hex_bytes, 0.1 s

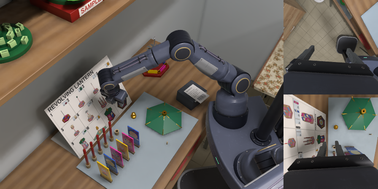R -96 1067 871, 14 96 25, 88 0 -47, 28. L 199 884 220, 0 100 0, -15 0 99, 110. Base. Camera 1257, 1 76 65, 100 -1 0

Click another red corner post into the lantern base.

6E88227C48097E6806BDC800800800800800800000800800800
